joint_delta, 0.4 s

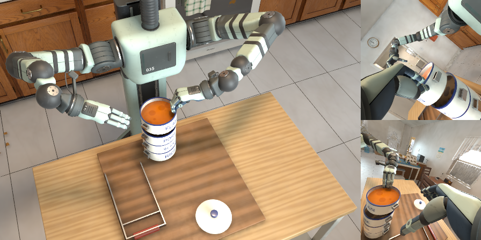R joints 154 66 59 93 55 -57 -63, 432 -250 348, -18 50 -85, 75 63 21, 81, tips 13 -10 103, 18 89 104, 3 90 105, -11 90 102. L joints 125 39 65 111 1 -39 -78, 390 -36 250, -8 -48 -87, 19 85 -48, 0, tips 14 -34 103, 17 -44 106, 2 -42 105, -11 -46 101. Torso joints 694. Base. Camera 1158 -342 1239, -56 24 -79, 38 92 1

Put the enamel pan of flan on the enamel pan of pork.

R500501500501500500500500 L474494493487478474473500t504469481i498525486m502512492r500502499 B500500500
